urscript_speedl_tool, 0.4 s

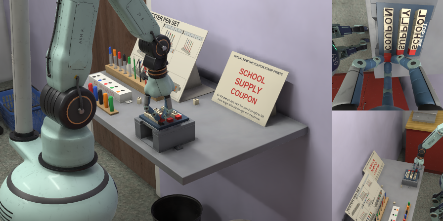R -37 747 1538, 6 99 9, 99 -7 9, 9, tips 0 -17 146, 13 8 146, -4 3 141. Base. Camera 868, -2 43 90, 100 4 0

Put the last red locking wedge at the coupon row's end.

speedl(in_tool([0.001, 0.000, 0.005, 0.01, 0.06, -0.02]), a=5)
rq_move(255)
set_thumb([0.000, 0.000, 0.000])
set_index([0.000, 0.000, 0.000])
set_middle([0.000, 0.000, 0.000])
set_base([0.000, 0.000, 0.000])
